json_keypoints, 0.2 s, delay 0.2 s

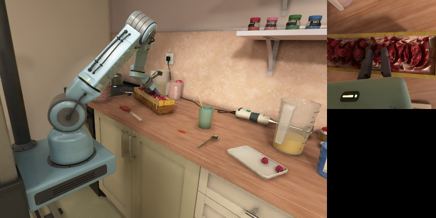R 623 136 1012, 73 -9 -68, -11 -99 1, 19. Base. Camera -147 -660 1269, 69 66 -31, 70 -71 5
{"arm": {"points": [536.2, 146.5, 1094.1, 625.7, 155.8, 1012.3, 621.3, 116.7, 1012.5]}, "base": [0.0, 0.0, 0.000]}

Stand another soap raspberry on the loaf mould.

{"arm": {"points": [536.0, 145.4, 1093.4, 626.4, 162.9, 1011.7, 620.3, 108.8, 1011.6]}, "base": [0.0, 0.2, 0.000]}
